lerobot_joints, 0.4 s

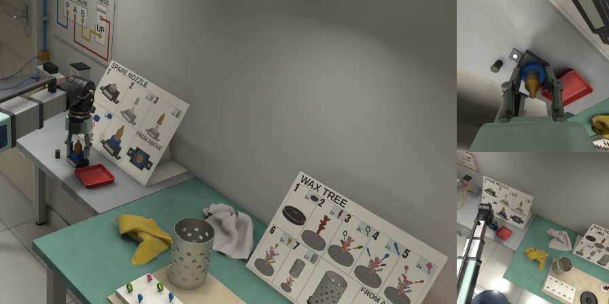R joints -21 90 91 91 0 -90 165, 649 232 44, 0 0 -100, 59 -81 0, 44. Torso joints 599. Camera -167 -1031 922, 69 55 -47, 68 -71 17
{"j1.pos": -21.3, "j2.pos": 90.2, "j3.pos": 91.2, "j4.pos": 91.2, "j5.pos": -0.2, "j6.pos": -90.1, "j7.pos": 165.3, "grip.pos": 45, "t1.pos": 598.5}

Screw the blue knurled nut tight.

{"j1.pos": -21.2, "j2.pos": 90.2, "j3.pos": 91.1, "j4.pos": 91.1, "j5.pos": -0.2, "j6.pos": -90.0, "j7.pos": 153.3, "grip.pos": 57, "t1.pos": 598.6}
